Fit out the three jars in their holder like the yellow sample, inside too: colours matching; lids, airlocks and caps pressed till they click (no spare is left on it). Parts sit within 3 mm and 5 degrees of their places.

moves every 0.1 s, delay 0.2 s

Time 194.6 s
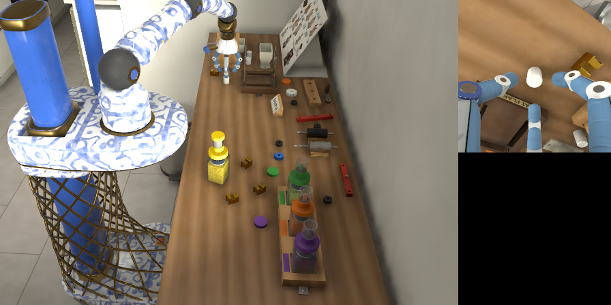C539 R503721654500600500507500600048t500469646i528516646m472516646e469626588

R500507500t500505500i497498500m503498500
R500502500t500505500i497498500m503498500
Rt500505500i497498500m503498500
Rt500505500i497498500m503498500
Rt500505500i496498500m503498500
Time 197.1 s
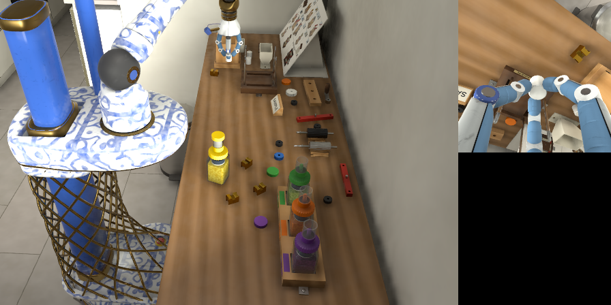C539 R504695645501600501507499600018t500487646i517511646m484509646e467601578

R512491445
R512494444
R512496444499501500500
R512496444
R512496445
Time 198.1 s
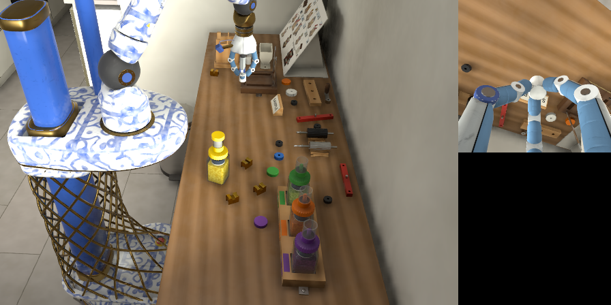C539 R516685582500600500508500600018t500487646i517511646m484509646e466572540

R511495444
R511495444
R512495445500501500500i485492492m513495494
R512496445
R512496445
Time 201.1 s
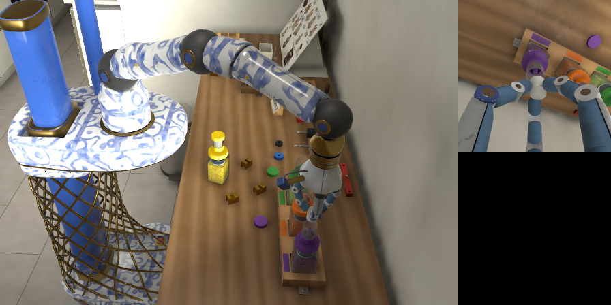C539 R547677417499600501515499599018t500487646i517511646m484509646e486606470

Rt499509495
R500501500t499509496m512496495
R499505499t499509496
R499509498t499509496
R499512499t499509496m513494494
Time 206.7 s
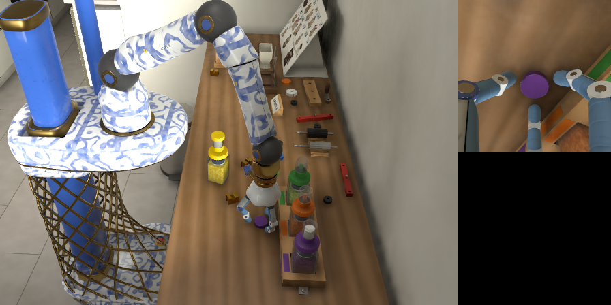C539 R523729457500600500600500493052t500466646i530517647m471517647e494598491

Rt500505500i495497500m505497500
Rt500505500i495497500m505497500
Rt500505500i495497500m505497500
Rt500499500i499500500m505497500
Rt500501499i498499499m501499499
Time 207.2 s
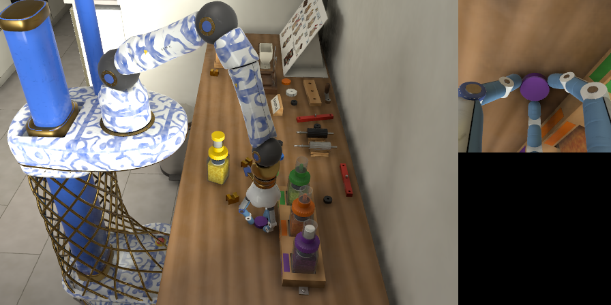C539 R523729457500600500600500493038t500473647i524514647m477513647e494598491

Rt500506498i493496497m506497497
Rt500511497i488493495m510494495
Rt500512496i485491493m514492494
Ri485490493
R500498499m513493494
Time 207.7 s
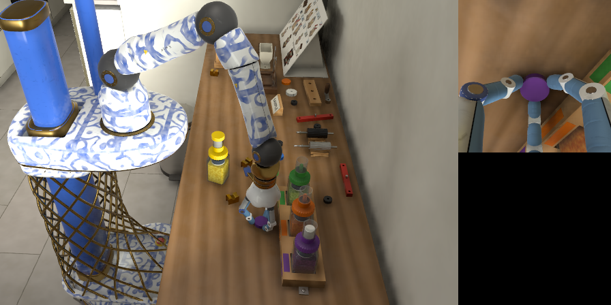C539 R523729457500600500600500494034t500475646i522514647m480511646e494598490

R500489500t500508497i490492496m509496496
R501478499e494486510
R503465495500498500500
R507456490500495500500
R510453483500492500500
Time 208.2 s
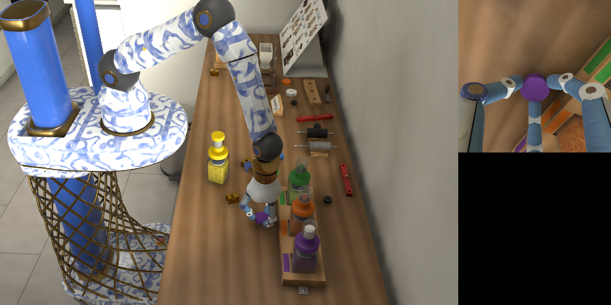C539 R524723457500600500600500494034t500475646i522513647m480512646e492595492

R513453479500490500500t500510496i487491494m510494495
R515454476500489501500t500511496i486490494m511493495
R515456475500489501500i485490493m512492495
R516458474500489500500
R518460472500487500500m512493495
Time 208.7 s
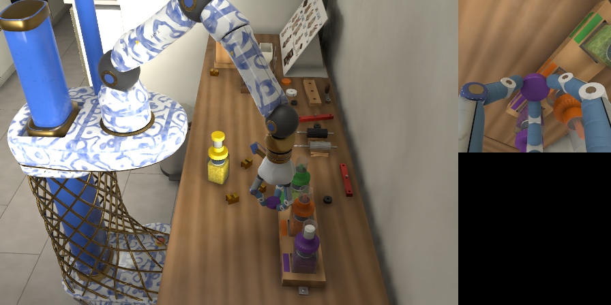C539 R530697446500600500599500511033t500475646i522513647m480511646e485586493

R521467467500485500500
R524476463500483500500
R525485460500482500500
R524492462500483499500
R518502472500487499500
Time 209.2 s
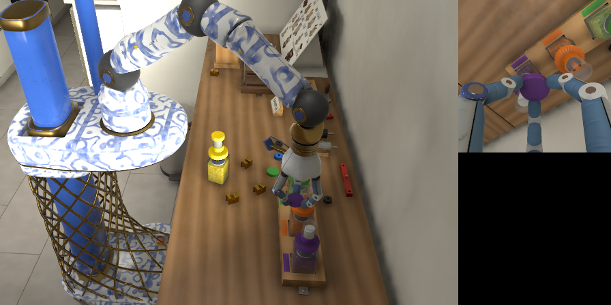C539 R541679428499600500593501537033t500475646i522513647m480511646e485591484

R511509483500492499500
R506508492
hold
hold
hold
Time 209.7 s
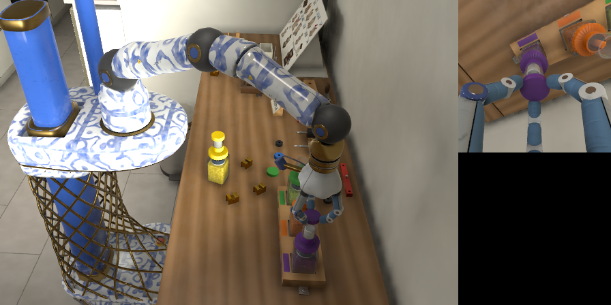C539 R547681417500600501586500552033t500475646i522513647m480511646e489606473

R500506500499500500500
R499511499
R499514499
R500513499t500512495i486489493
R500508500
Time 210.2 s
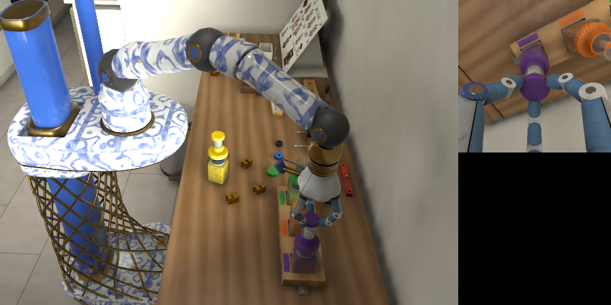C539 R547685417500600500586500552033t500475646i522513647m480511646e489607473

hold
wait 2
R500500500t500516494i481486490m517490492
R500501500t500529484i466478475m532481477
Rt500541471i454472454m544474457
R500502500t500542470i453472453m544474456
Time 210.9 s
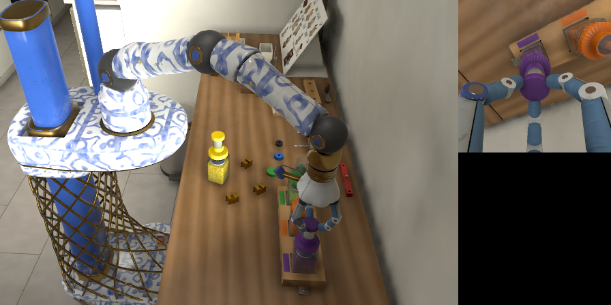C539 R547687417500600500586500552032t500475646i522512646m481511646e490608473

R500506500t500539472i454472456m542476460
R500510500t500534479i459474465m537478469
R500514501t500532481i461474468m535478472
R500518501t500535478i457472462m539476466
R500517500t500538474i454473457m543475457
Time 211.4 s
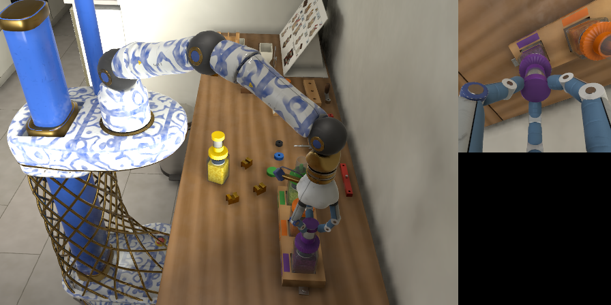C539 R547688417500600499586500552031t500477645i522513646m482511645e490608473

R500516500t500540472i453472454m544474454
R501510500501500501500i454472455m544474455
R501504501
R500498501
R500494501
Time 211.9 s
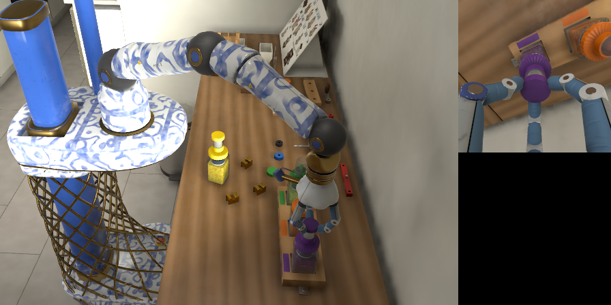C539 R547688417500600500585500552030t500477645i521514645m482510645e490608472

R500494500
hold
hold
hold
R500501500
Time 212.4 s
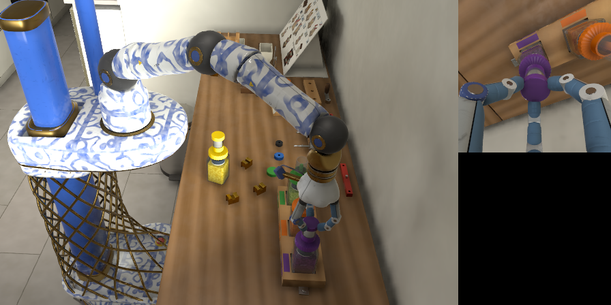C539 R547687417500600500585500552030t500477645i521514646m481510645e490608473

R500504500
R500503500
hold
Rt500538475i456472458m543476458
Rt500533480i460474466m539478466
Rt500524488i469480480m530484480
R500501500t500509497i488493495m511494495
Rt500500499i499500500m501500500
Rt500499500i500501500m500500499
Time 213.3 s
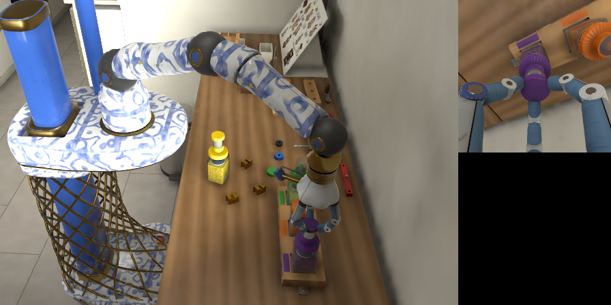C539 R547688417500600500585500552032t500476645i521514646m481511646e490608472

Ri501501500m499500500
R500500500t500499500i501501500m499501500
R500497500t500495500i504502500m495504500
R500489501t500489500i508503500m489507500
R499480505t500491501m491506501e499490507
R495480520t500496501e496473520
R490487538i502500500
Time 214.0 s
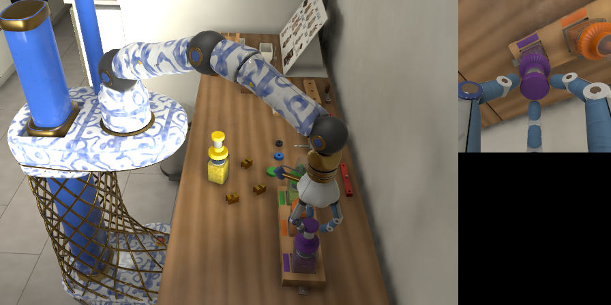C539 R547685417500600500585500552050t500466646i528518646m472516646e489606474

R487493548
R486499551
R486501552
R486502552
R486503552
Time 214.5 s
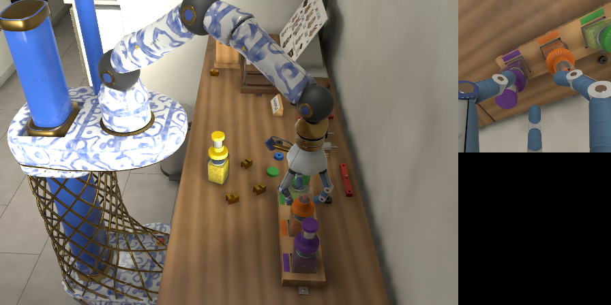C539 R542680439500600499585500552056t500464647i531518647m469518647e483585491

R486504552
R486506551
R486508551
R487510551
R487513550
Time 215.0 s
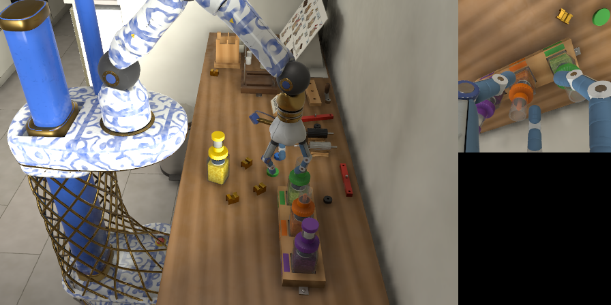C539 R535682465500600499585500552056t500464647i531518647m469518647e477576503

R487517549
R487519548e498498521
R488520548
R488520547
R487520547
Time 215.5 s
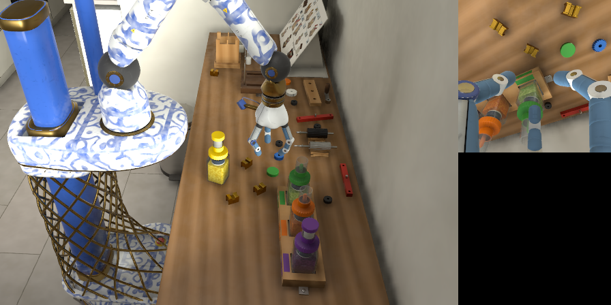C539 R529690492500600499585500552056t500464647i531518647m469518647e473572514

R487520548
R487520548
R488520544
R492519532
R495518518
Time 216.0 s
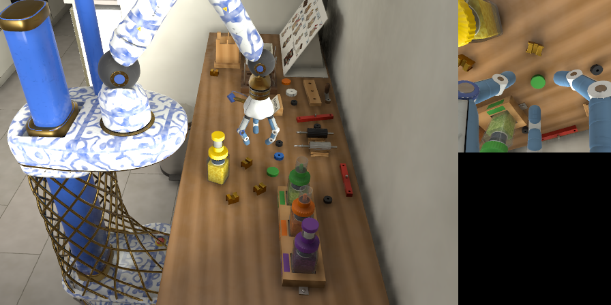C539 R522702519500600499585500552056t500464647i531518647m469518647e474573526

R498511507
hold
hold
hold
hold
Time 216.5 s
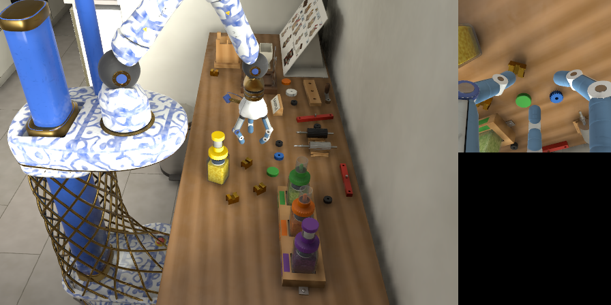C539 R520709528500600499585500552056t500464647i531518647m469518647e477576531

B503506500
B508516500
B514527500
B520537499
B524545499
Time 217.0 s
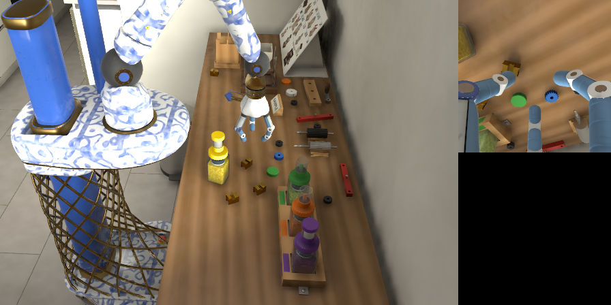C539 R523709534500600500585500552056t500464647i531518647m469518647e481576536

B527551499
B529554500
B530556499
B530555499
B528552499
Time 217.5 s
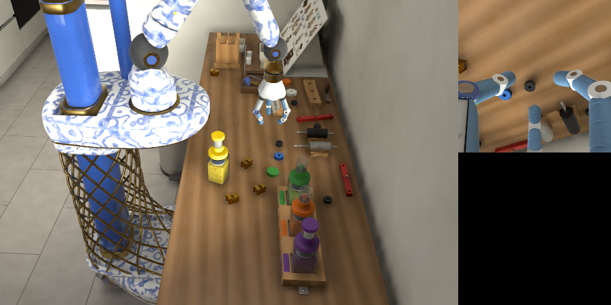C539 R540709560500600500585500552056t500464647i531518647m469518647e498576562

B524547500
B520540500
B516530500
B511519499
B505508499
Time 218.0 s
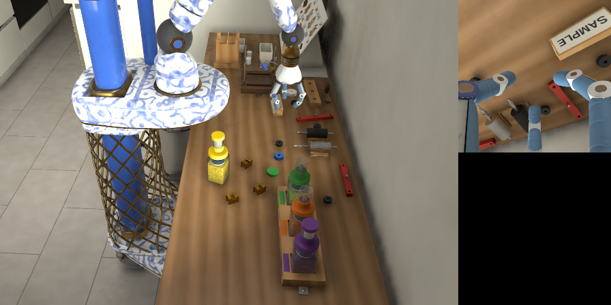C539 R555709583500600499586500552056t500464647i531518647m469518647e512576585

hold
hold
R497495509500496500500t500505500i496498500m505497500
R494490521501492501500t500511500i491495500m509494500
R491484533501488501500t500506499i493496499m507496498
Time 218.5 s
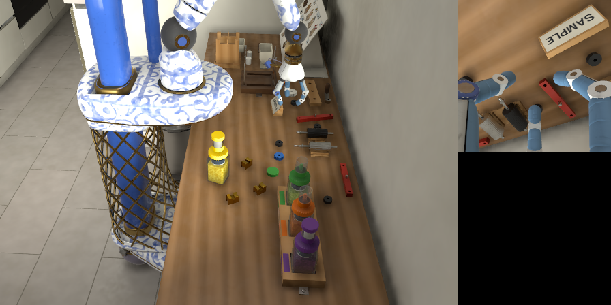C539 R556708584500600500585500552056t500464647i531518647m469518647e513576587

R489479542501484501500t500520492i475486488m525486488
R487477547501482501500t500503500i498499500m503499500
R486477547501482501500t500508498i491495497m509495497
R487477547501482501500t500518491i479488487m520488487
R487477547502482501500t500495502i506503503m493503503
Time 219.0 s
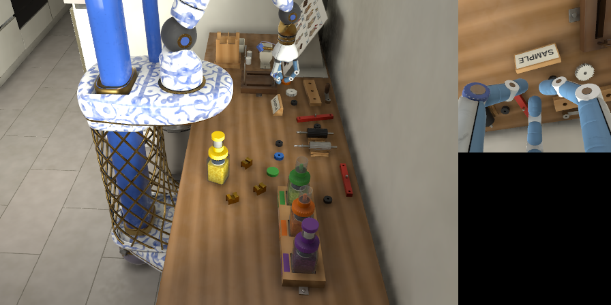C539 R550697608498600501566500576021t500480644i516509643m485509643e502570593

R487478547502482501500
R487480547501482501500
R487486548501482501500
R487493548501482502500m498502501
R487500548501481502500
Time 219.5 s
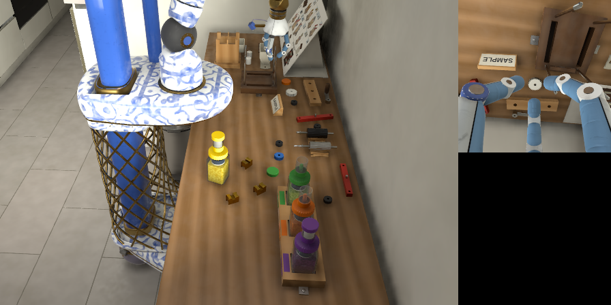C539 R544687631497600502539500592031t500476646i520511646m480511646e496568596

R487506548501481501500
R487508548501482501500e505514526
R487508547501482500500
R487509548501482500500
R486509548500482500500
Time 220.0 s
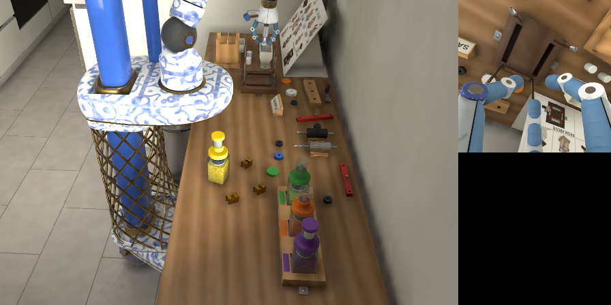C539 R537688658494600500505500600034t500475646i522512646m479512647e499574608

R487509548501482500500
R487508547501482500500
R487508547501482499500
R487509545501483499500
R490512533501487500500
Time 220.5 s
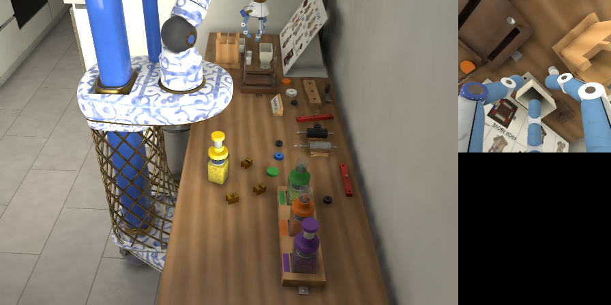C539 R531693684494600498471500596034t500475646i522512646m479512647e502586623

R495514519501492500500
R498509508
hold
hold
hold
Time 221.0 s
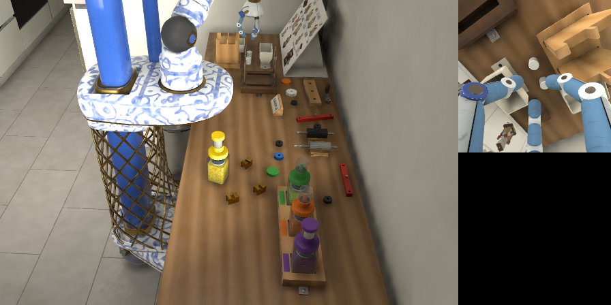C539 R527699697494600498455500590034t500475646i522512646m479512647e502597633

hold
hold
R501499500
hold
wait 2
R499510501t500502499i497499499m503498499
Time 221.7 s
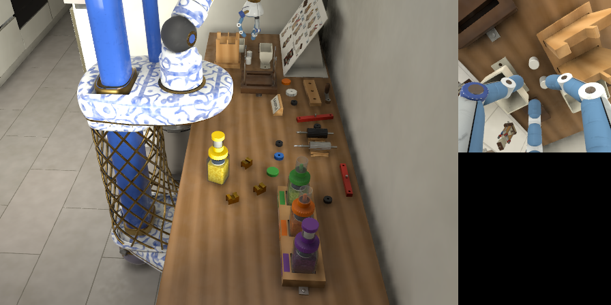C539 R528698697494600498456499590034t500475646i522512646m479512647e502596633

R499522502t500509497i488494495m512493495
R499529502t500503500i496498499m504498499
R500531501t500509497i489493495m512493495
R500529500t500496502i506503503m494503503
R500525500m493504503
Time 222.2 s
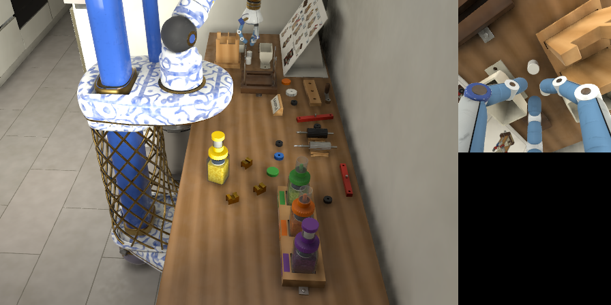C539 R527710697494600498456499590017t500481645i514508644m487508644e504603636

R500514500
R500504500
hold
hold
R500505499
R499510499
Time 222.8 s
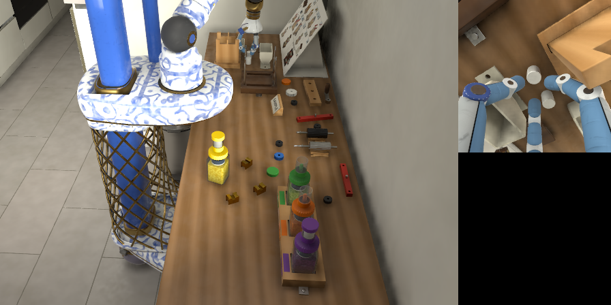C539 R527717698494600498456499590030t500477647i520511647m480511647e505607638

R499512500
R500512500
R500513499
R501511500
R500506500
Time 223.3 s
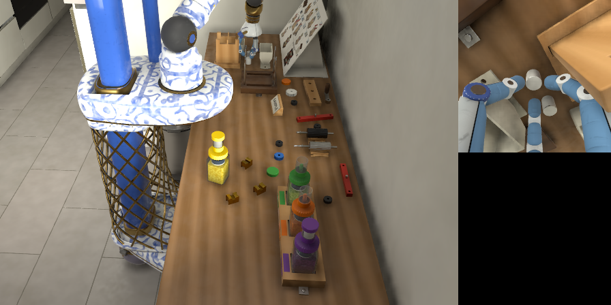C539 R527722697494600498456499590030t500477647i520511647m480512647e505610639

R500502500
hold
hold
R500501499t500503500i498499500m503499500
Rt500505500i496498500m505497500
Rt500505500i496498500
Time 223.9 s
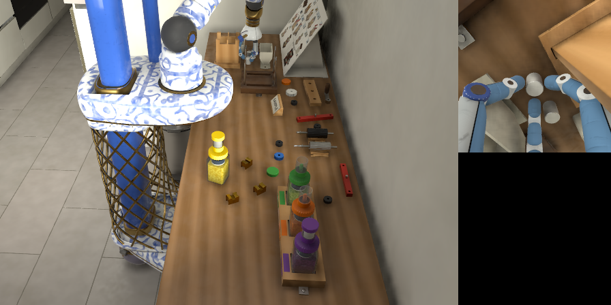C539 R527725697494600498456499590030t500477647i520511647m480512647e506612640

Rt500505500i496498500m505497500
Rt500503500i498499500m505497500
Rt500503498i497498498m504498498
Rt500506496i491494495m508495495
Rt500510495i486492493m513492492
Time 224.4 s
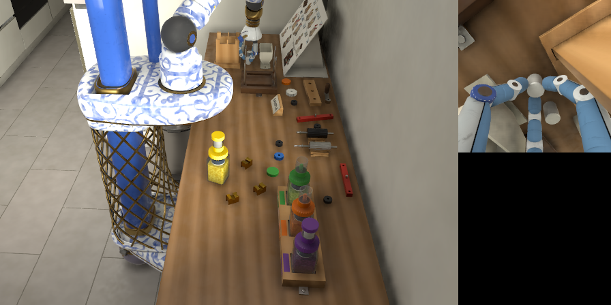C539 R527725697494600498456499590021t500482647i517510647m485509648e506612640

R500500500t500511495i486492493m513492492
hold
R500498500
R500489500m512493493
R500477500
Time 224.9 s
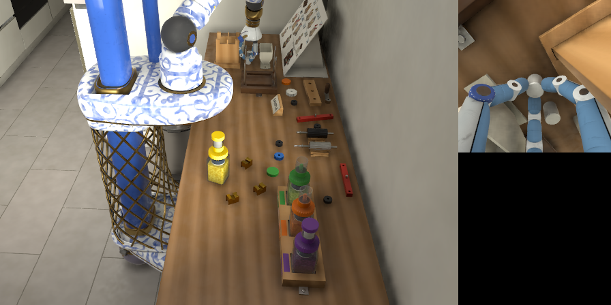C539 R527725697494600498456499590019t500483646i516509646m486508646e506612640

R499462500
R499451500
R500447498
R501448494e490472486
R503457480499501500500
